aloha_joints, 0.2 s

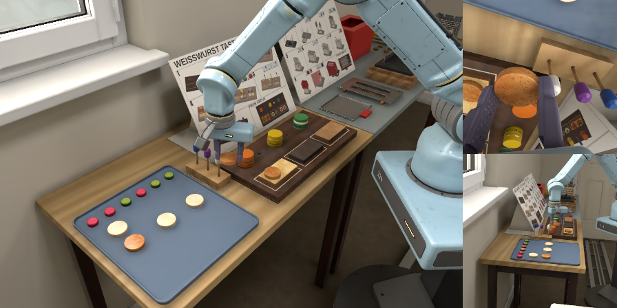R joints -1 42 -11 100 1 44 74, 587 -60 111, 1 1 -100, 97 -23 1, 43. Torso joints 505. Camera 586 703 647, -3 -82 -57, -100 3 0
[-0.017, 0.736, -0.194, 1.749, 0.021, 0.776, 1.294, 0.59, 0.505]

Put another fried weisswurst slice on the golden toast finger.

[0.025, 0.657, -0.193, 1.915, 0.049, 0.681, 1.257, 0.59, 0.505]
